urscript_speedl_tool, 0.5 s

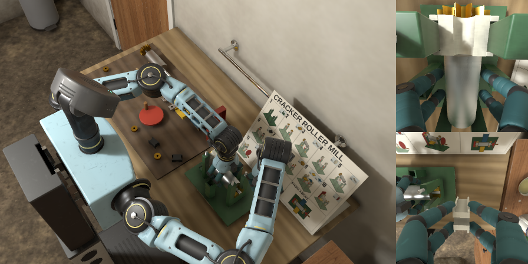R 188 1053 522, -2 100 2, 59 3 -80, 17, tips 19 -17 130, 19 16 130, -19 16 130, -19 -17 130. L 86 1206 654, 0 100 0, 80 1 60, 55, tips 18 35 131, 19 -35 131, -19 -35 131, -19 36 131. Base. Camera 2119, 0 82 57, 100 1 0

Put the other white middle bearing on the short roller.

speedl(in_tool([-0.004, -0.001, -0.002, 0.00, 0.00, 0.00]), a=5) # right
rq_move(251) # right
set_thumb([0.000, 0.000, 0.000]) # right
set_index([0.000, 0.000, 0.000]) # right
set_middle([0.000, 0.000, 0.000]) # right
set_ring([0.000, 0.000, 0.000]) # right
speedl(in_tool([0.000, 0.000, 0.000, 0.00, 0.00, 0.00]), a=5) # left
rq_move(152) # left
set_thumb([0.000, -0.010, 0.000]) # left
set_index([0.000, 0.011, 0.000]) # left
set_middle([0.000, 0.013, 0.001]) # left
set_ring([0.000, -0.011, 0.000]) # left
set_base([0.000, 0.000, 0.000])
